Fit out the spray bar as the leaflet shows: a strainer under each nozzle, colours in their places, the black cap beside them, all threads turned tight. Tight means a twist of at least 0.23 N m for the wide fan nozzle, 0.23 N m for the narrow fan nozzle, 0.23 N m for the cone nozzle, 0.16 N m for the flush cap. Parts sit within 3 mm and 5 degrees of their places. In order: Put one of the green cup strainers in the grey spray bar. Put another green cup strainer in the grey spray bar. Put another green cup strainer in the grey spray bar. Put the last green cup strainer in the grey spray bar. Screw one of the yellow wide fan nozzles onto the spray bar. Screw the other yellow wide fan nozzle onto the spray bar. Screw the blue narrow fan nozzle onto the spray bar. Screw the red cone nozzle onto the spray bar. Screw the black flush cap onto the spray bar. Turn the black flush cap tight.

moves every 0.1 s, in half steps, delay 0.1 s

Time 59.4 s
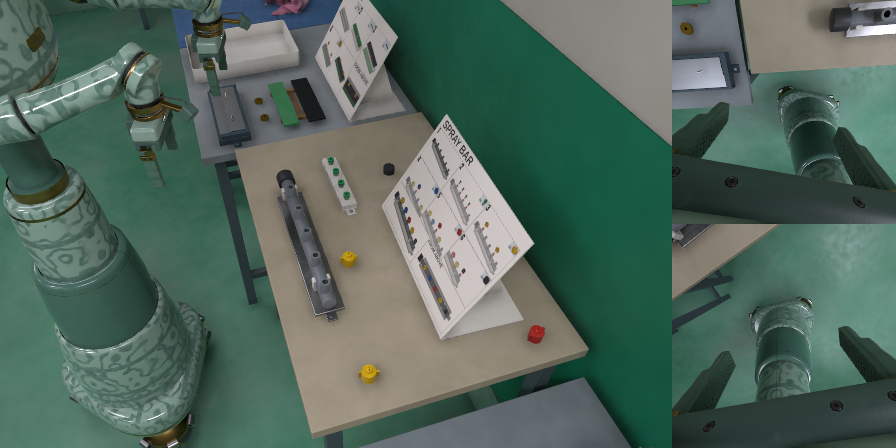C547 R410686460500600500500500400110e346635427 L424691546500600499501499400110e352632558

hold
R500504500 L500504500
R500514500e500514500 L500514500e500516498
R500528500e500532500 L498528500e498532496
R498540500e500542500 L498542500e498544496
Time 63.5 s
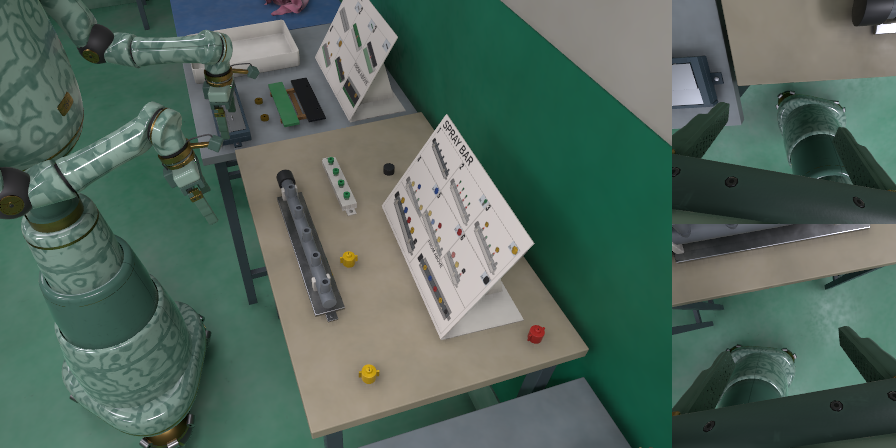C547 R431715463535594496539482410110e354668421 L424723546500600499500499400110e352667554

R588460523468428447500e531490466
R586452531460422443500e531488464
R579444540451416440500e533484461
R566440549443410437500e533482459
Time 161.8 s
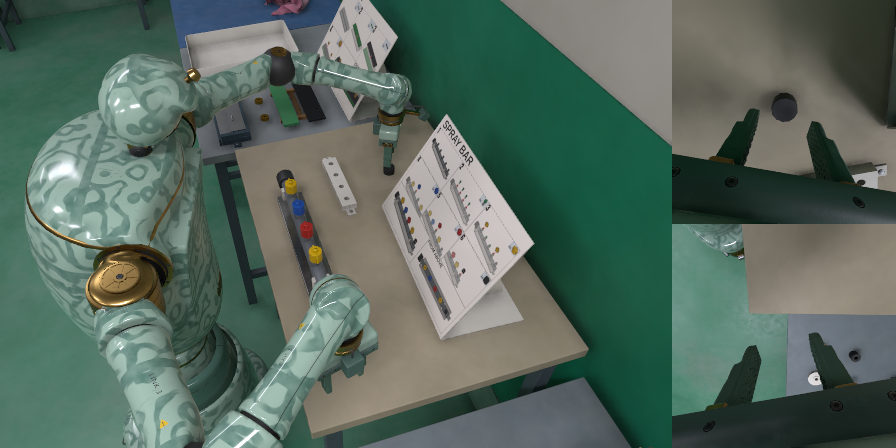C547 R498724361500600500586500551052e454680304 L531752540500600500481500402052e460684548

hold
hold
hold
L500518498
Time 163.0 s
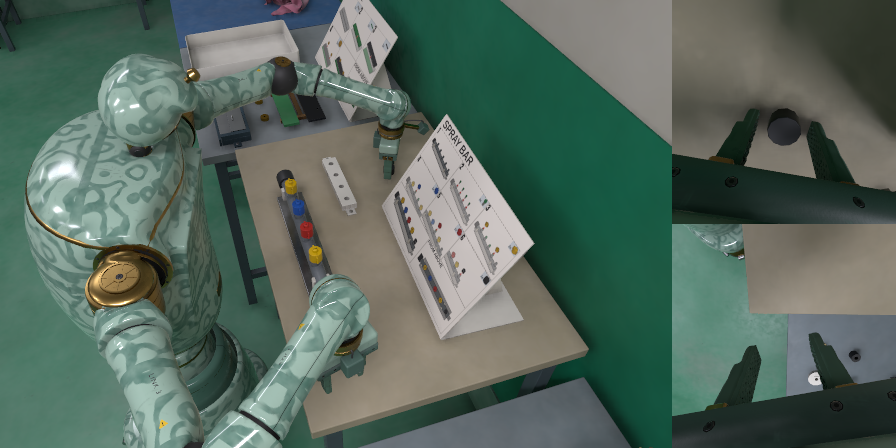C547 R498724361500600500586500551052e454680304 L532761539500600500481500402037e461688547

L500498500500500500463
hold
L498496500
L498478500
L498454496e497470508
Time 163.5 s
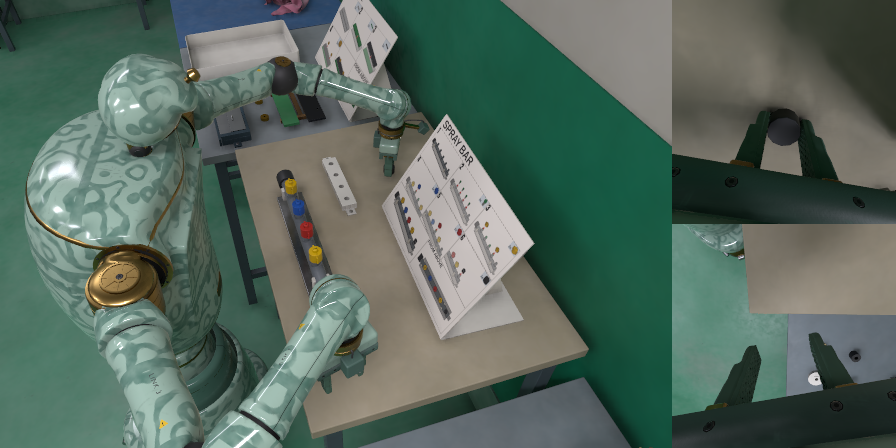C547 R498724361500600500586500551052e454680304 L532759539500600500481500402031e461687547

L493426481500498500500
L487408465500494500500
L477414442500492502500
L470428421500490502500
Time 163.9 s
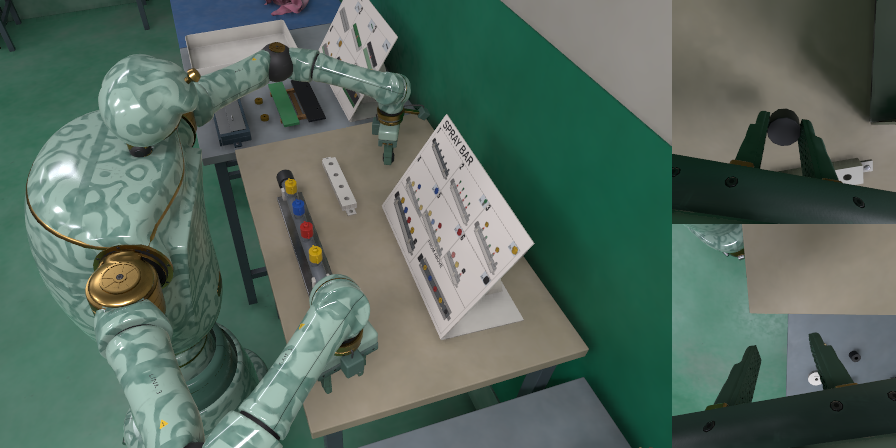C547 R498724361500600500586500551052e454680304 L529742532501600501485501401031e459678550

L463450405500488502500
L460466397498488502500
L460480393498490502500
L459488390498490500500
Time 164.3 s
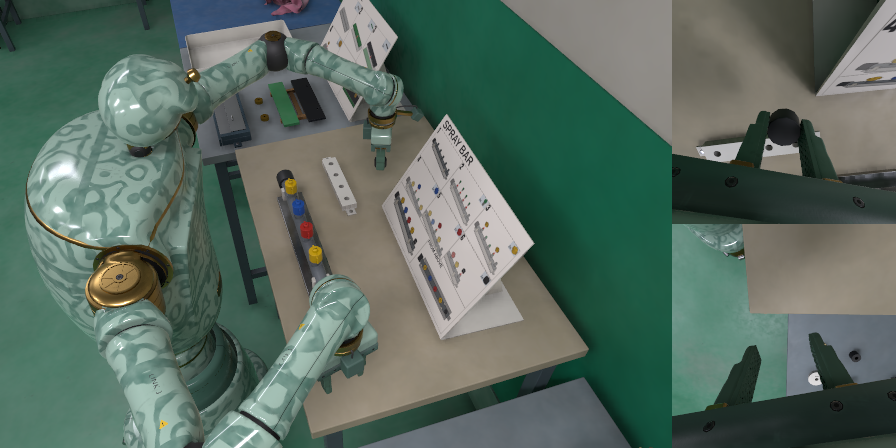C547 R498724361500600500586500551052e454680304 L522734511500600501493501400031e460672549

L459494390500488500500
L458498392500488502500
L459498390498488502500e531476458
L457500390498488500500
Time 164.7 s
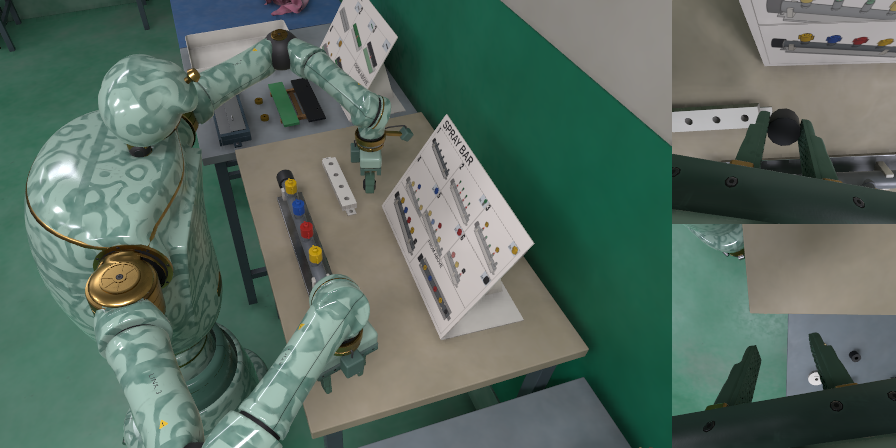C547 R498724361500600500586500551052e454680304 L513734488500600501502501400031e466668542

L459498390498490500500
L459500390498490500500
L460498393498488500500
L458498392500488500500
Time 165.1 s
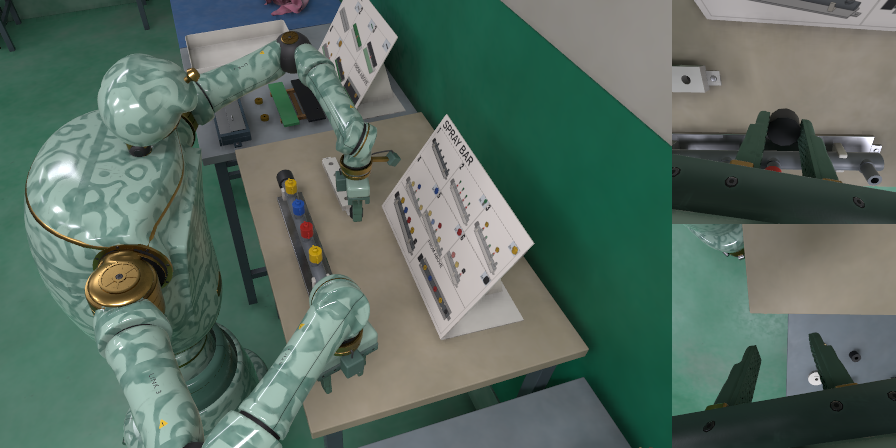C547 R498724361500600500586500551052e454680304 L505734465500600501510501401031e474663529

L458498392500490500500
L460498393498490500500
L460498393498488500500
L462498399498490500500
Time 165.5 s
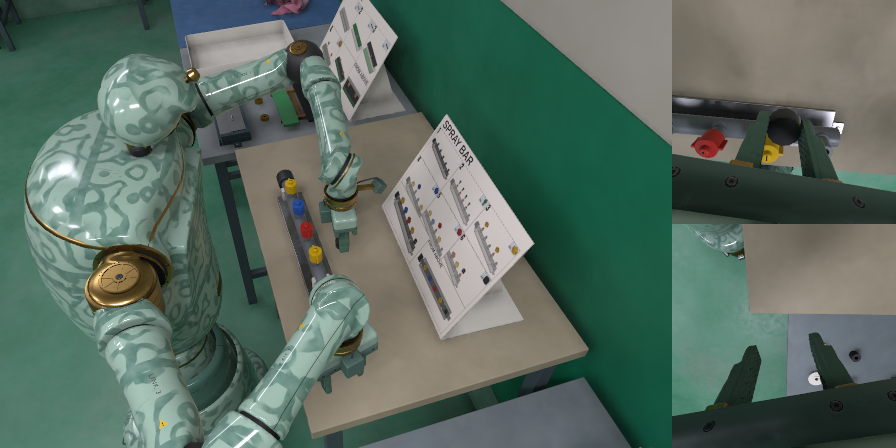C547 R498724361500600500586500551052e454679304 L497734442500600501518501402031e480660509

L468500417498492500500
L479500442498494500500
L488498471498496500500
hold
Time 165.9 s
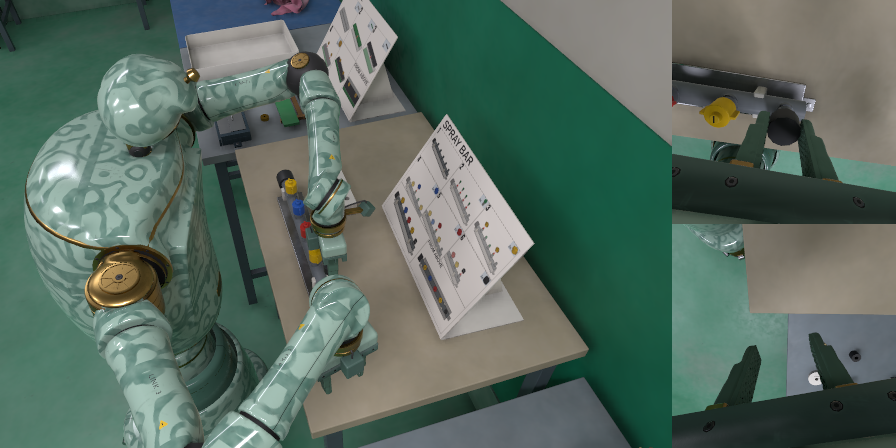C547 R498724361500600500586500551052e454679304 L492734429500600501523501403031e482658497

hold
hold
hold
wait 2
L494506500
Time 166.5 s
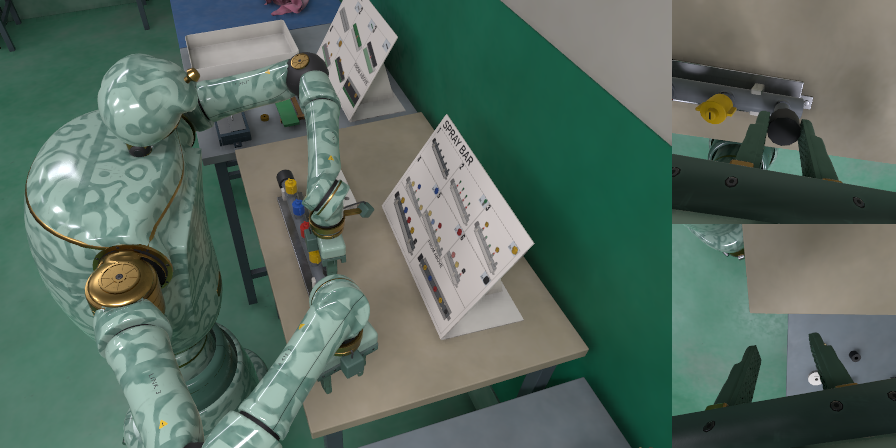C547 R498724361500600500586500551052e454680304 L492734429500600500523500403031e482658497

L488514497
L484520497
L486520499
L492520499
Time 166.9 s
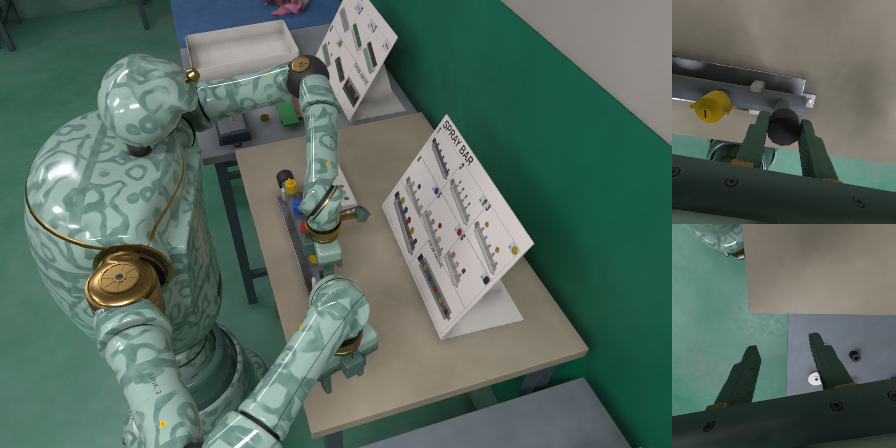C547 R498724361500600500586500551052e454680304 L489737428500600500523500403031e482660497

L496520500
L498516500
L498512500
L498508500
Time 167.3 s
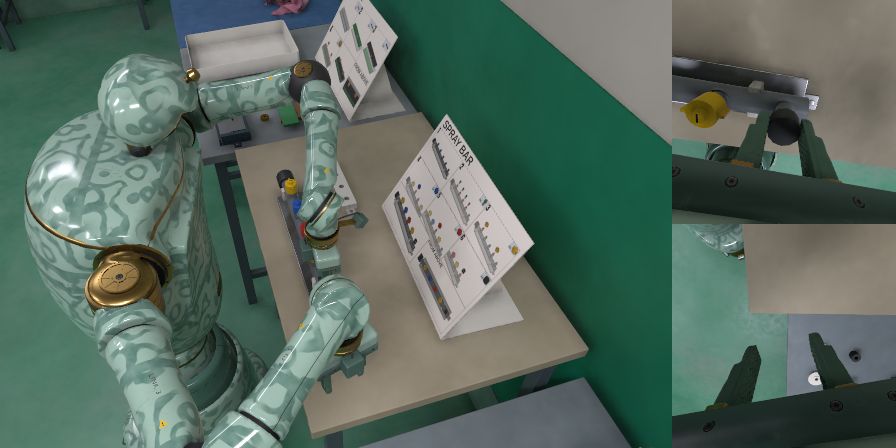C547 R498724361500600500586500551052e454680304 L489741428500600500523500403031e483662496

L500506500
hold
hold
hold
L498504500
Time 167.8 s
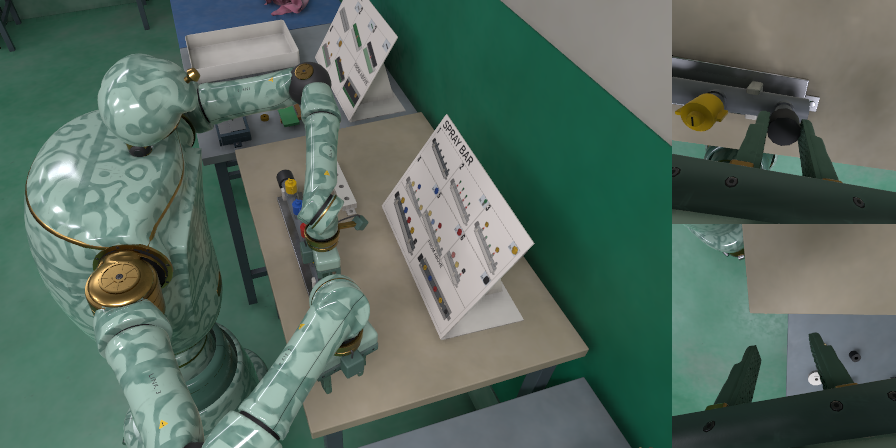C547 R498724361500600500586500551052e454680304 L489742428500600500523500403031e483663496

L498508500
L500508502
L500506502500504500500
L500502500500524500500
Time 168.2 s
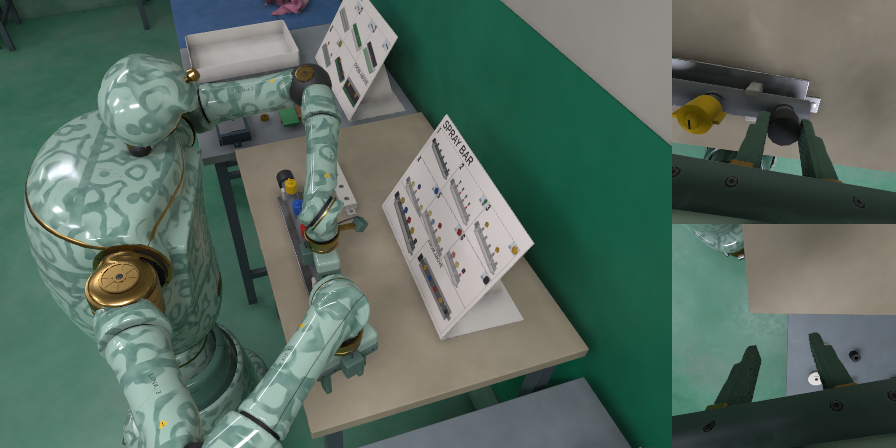C547 R498724361500600500586500551052e454680304 L489744428499600500522500402031e483664496

L500502500500550498500
L500502500500578500500
L500502500500598500500e505542512
L500502500500608500500
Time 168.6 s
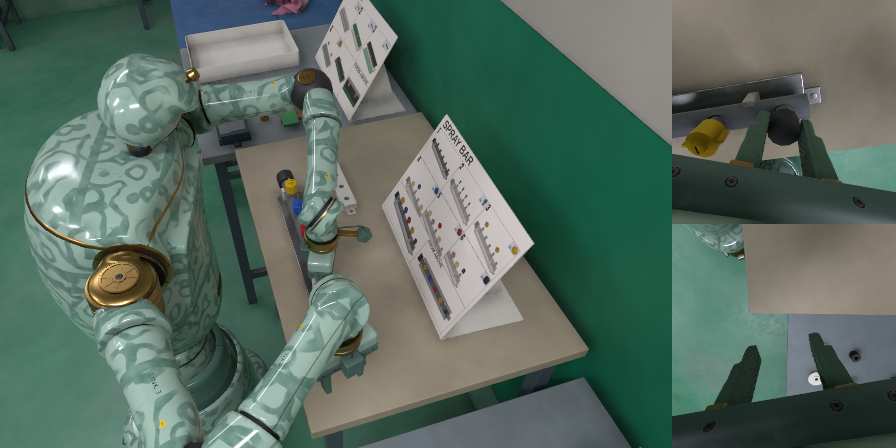C547 R498724361500600500586500551052e454680304 L489744428500600500471500404031e484670498

L500502500500610500500
L500502500500610500500
L500502500500610500500
L500502500500608500500
